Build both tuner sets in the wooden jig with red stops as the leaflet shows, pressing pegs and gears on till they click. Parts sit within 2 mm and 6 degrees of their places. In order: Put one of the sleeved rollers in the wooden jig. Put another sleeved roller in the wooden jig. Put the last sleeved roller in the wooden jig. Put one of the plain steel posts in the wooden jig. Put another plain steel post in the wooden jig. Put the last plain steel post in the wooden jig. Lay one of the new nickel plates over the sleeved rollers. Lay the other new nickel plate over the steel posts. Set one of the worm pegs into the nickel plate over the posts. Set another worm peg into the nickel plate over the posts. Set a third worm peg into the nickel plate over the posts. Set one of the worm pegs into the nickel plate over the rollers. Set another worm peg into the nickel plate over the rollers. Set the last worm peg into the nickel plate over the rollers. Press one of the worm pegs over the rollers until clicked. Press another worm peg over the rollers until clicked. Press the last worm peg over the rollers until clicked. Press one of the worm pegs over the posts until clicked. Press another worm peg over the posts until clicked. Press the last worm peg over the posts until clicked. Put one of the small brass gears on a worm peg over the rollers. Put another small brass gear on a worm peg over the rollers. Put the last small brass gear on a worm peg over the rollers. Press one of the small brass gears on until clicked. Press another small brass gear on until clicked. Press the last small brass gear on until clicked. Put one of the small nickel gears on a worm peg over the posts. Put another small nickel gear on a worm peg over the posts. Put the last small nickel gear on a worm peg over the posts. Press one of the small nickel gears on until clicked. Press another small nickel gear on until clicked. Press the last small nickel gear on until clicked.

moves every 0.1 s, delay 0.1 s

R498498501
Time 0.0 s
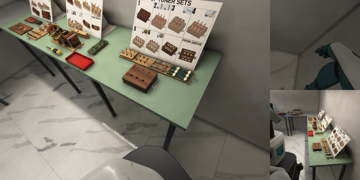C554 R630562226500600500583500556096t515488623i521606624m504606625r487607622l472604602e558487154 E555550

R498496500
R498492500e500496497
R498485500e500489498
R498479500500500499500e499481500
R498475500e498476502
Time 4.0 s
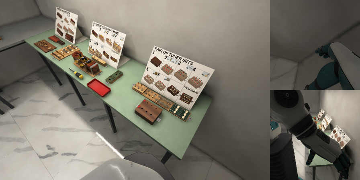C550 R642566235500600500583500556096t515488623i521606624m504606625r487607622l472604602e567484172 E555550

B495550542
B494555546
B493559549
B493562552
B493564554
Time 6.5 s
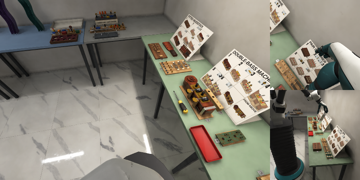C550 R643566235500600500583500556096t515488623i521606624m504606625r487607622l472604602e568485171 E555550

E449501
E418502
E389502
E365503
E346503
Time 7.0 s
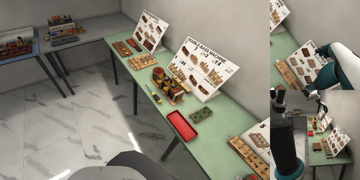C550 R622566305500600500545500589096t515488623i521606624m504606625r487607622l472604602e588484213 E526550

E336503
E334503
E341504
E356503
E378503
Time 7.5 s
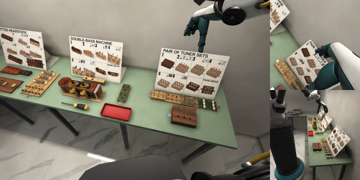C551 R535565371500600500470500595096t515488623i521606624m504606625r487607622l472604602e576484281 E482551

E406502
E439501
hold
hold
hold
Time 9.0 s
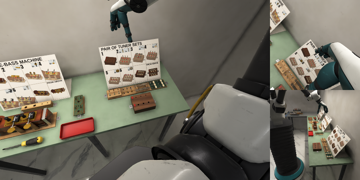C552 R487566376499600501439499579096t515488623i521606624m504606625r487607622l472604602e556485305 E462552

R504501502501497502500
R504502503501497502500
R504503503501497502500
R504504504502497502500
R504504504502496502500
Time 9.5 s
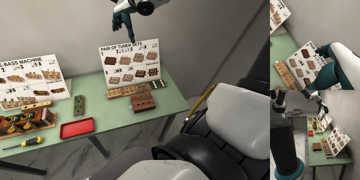C552 R489568378496600502435496576096t515488623i521606624m504606625r487607622l472604602e564491309 E462552

R505505504502496503500
R505506505503496503500
R505507505503496504500
R504508505504495504500
R504508505504496504500
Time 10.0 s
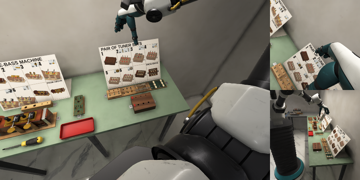C552 R492572381489599507429487570096t515488623i521606624m504606625r487607622l472604602e576504313 E462552

R503509506504496504500
R503510506505496505500
R502511506505496505500
R501512505506497506500
R500512505506497506500
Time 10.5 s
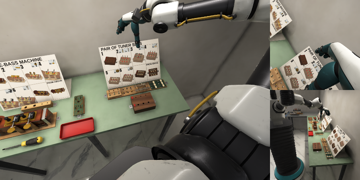C552 R493577384481597514427477564096t515488623i521606624m504606625r487607622l472604602e586525317 E462552

R499512505506498506500
R498512505507498506500
R497513504507499506500
R496513503507500506500
R495513504507501506500
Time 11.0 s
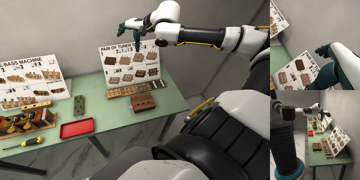C552 R493583387471593524429462559096t515488623i521606624m504606625r487607622l472604602e592553318 E462552

R493512503507501506500e497553495
R492512502507501506500e493551494
R492512501507502506500
R491512501506503506500
R491511501506504505500
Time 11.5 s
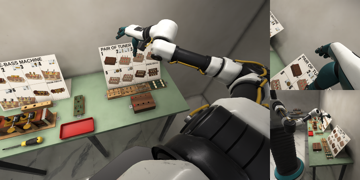C552 R490590389463586535435449556096t515488623i521606624m504606625r487607622l472604602e588580314 E462552

R490510500505504505500
R491511499505505505500
R492514499503506504500
R495520499501508502500
R500530499497509499500
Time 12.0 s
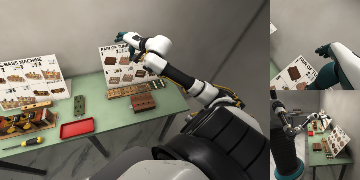C552 R486597390461581544444441558096t515488623i521606624m504606625r487607622l472604602e576603308 E462552

R506542498492512497500
R510551495488513495500
R513558491486514494500
R515560487485514492500
R515558483484513492500
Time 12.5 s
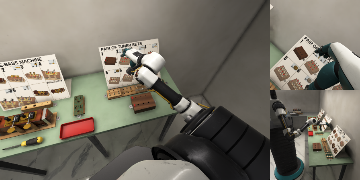C552 R492622386476591534455458579096t515488623i521606624m504606625r487607622l472604602e565619296 E462552

R515554480484512492500
R513548478486511492500
R511543477487510492500
R509538477488509493500
R508532479489508494500
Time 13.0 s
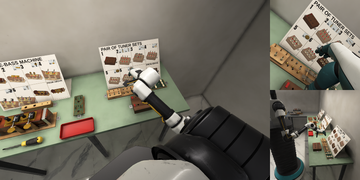C552 R499646375492599514467484593096t515488623i521606624m504606625r487607622l472604602e557627284 E462552

R507527480490507495500
R506522482492505496500
R504517485494504496500
R502512488495503497500
R501507492496502498500
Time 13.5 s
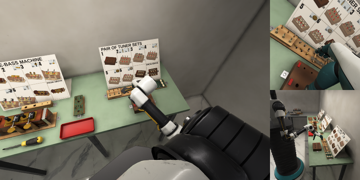C552 R502657367499600502475498597096t515488623i521606624m504606625r487607622l472604602e552630278 E462552

R500503496
hold
hold
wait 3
R498498499
R497497498
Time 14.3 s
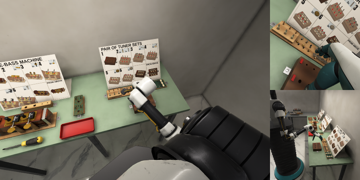C552 R503659366500600500476500597096t515488623i521606624m504606625r487607622l472604602e552630277 E462552

hold
hold
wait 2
Ri499500500m500493500r500499500
Ri497500500m500467494r500480501l501492504
Ri495500500m501445473r501448487l503463506
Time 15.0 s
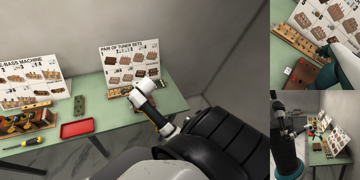C552 R502658365500600500476500597096t515488623i520606624m504594625r487601622l472603603e551630277 E462552

Ri495500500m502450457r502438457l507439486
Rm502473461r502460447l506448460
Rl504475456
Rm500498493r501499488l500497475
Rm500500495r500500498l501500492
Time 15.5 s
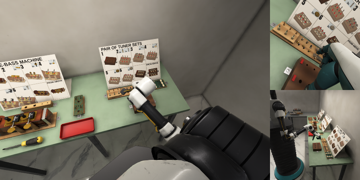C552 R502658365500600500476500597072t515488623i515605624m506543578r490540569l478539565e551630277 E462552

Rr500500498l501500498
Rr500500498l500500496
Rr500500498
Rr500500498l500500498
hold
hold
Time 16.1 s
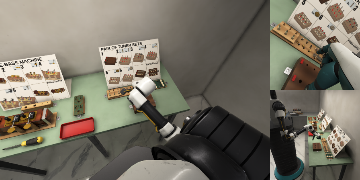C552 R502658365500600500476500597072t515488623i515605624m506544574r490540566l479539560e551630277 E462552

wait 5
R499498500t500501501i500498501
R497497502t500512502i500483502
R493497504t500512501
R486500508t500513501i500488500
R479504512i500491499
R476506515i500489500
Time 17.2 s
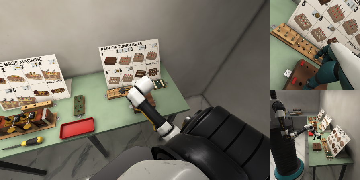C552 R499658368500600500476500597049t515502627i515588626m506544574r490540566l479539560e544631279 E462552

R475507516t500503498i500488500
R476507515t500507499i500488500
R476507515t500510500i500488500
R476507515t500511500i500489500
R476507515t500511500i500495500
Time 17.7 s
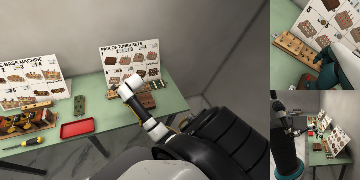C552 R488662376500600499476501597030t515512625i515569626m506544574r490540566l479539560e529631284 E462552

R476507514t500510500i500496500
R476507515t500511500
R476507515501499500500t500502500
R478508514t500509498i501489497m500500499r500500499l500500499
R482514510t500505500i500499500m501500500r500501500
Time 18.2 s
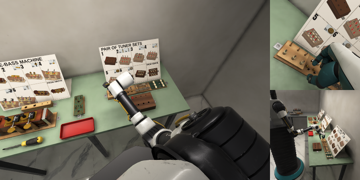C552 R476667384500600500475500597014t515525625i515563626m506544574r490540566l479539560e518628290 E462552

R488518507t500508498i501494498m500500499r500500499
R494519503t501515495i502488495m500500497r500500497l501501498
R498515500t499500501i499504501m499500500r500500501l500500501
R500508498t499495502r500500501l500500501
R500503498t499492503i498512503m500500502r500500502
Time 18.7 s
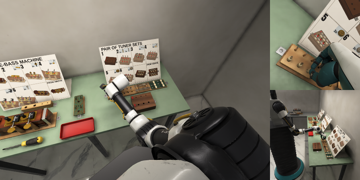C552 R472675387500600500475500597000t515535623i516557624m506544573r490540565l479539559e515627292 E462552

Rt500497501i499504501
hold
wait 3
R501498498
hold
hold
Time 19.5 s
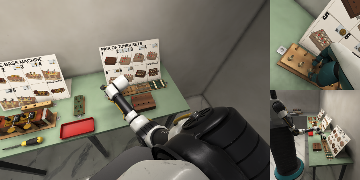C552 R472676386500600500475500597009t515530625i515564626m506544574r490540566l478539560e515627291 E462552

hold
Rt501507500i501493500
hold
Rt500507500i501493500
Rt500506499i501493499
Rt500506499i501493499
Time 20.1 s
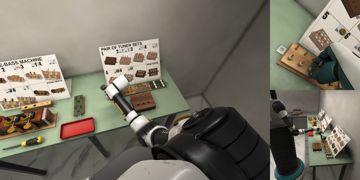C552 R472676386500600500475500597000t515537625i516557626m506544574r490540566l478539560e515627291 E462552

Rt500504498i501495498r500500499
R500497499t500506497i501493497m500500497r500500497l501500497
R500488499
R501477498t501508498i501493498m500500497r500500497
R507470495m500500497r500500497l500500498
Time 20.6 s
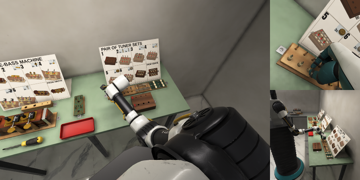C552 R473672386500600500475500597000t515538624i516554625m506544571r490540563l479539557e515627291 E462552

R516470492
R530478486m500500497r500501498l500501498
R542488482
R550496478
R553498477t501506498m500500498r500501498l500501499
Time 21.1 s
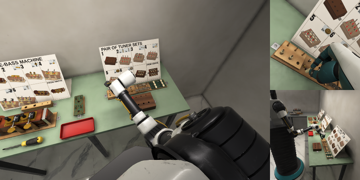C552 R485664381500600500475500597000t515538624i516555626m506544568r490541560l479540554e531630286 E462552

R553498477
R553498477
R552498477
R549499478
R541500482
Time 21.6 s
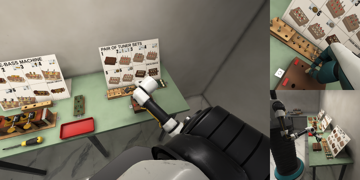C552 R511663370500600501475499597000t515538624i516554626m506544566r490542559l478541554e566624280 E462552

R531501486
R518505491
R507509496
R501508499
hold
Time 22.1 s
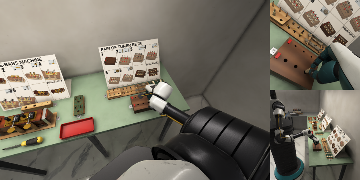C552 R522666365500600500475500597000t515538624i516554626m506544566r490542559l478541554e579616278 E462552

hold
hold
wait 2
R498499501
Rt502507498
hold
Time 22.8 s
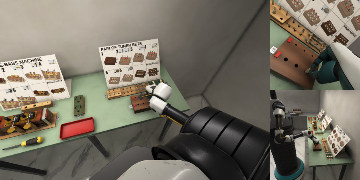C552 R522667365500600500475500597000t515538624i516554626m506544566r490542559l478541554e579616278 E462552

hold
hold
R499499499
R499501500
R499503500
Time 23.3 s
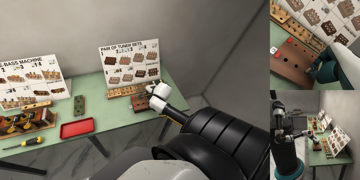C552 R522667365500600500475500597000t516538624i516554626m506544566r490542559l478541554e579616278 E462552

R499504500
R499503500
R499502500
R499500500
hold
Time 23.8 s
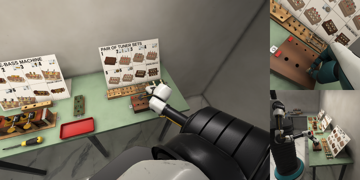C552 R522669365500600500475500597000t516538624i516554626m506544566r490542559l478541554e578617277 E462552

hold
R499504500
R499509500
R499511499
R499509500
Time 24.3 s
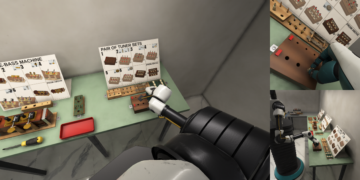C552 R522672365500600500475500597000t516538624i516554626m506544566r490542559l478541554e576619276 E462552

R499505500
R498502500
hold
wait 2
Rt501504499i501497499
Rt500499500i500499500
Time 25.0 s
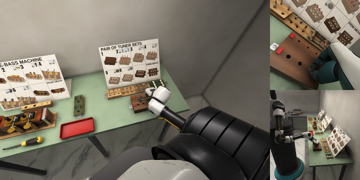C552 R522673365500600500475500597000t515537625i516554626m506544566r490542559l478541554e575620276 E462552

Rt500498500i500502500
Rt500496500i499504500
Rt500493500i499510500m500500502r500500502l500500501
Rt500492499i498511499m500501503r500500503l501498503
Ri499510499m500501504r500500504l500499504
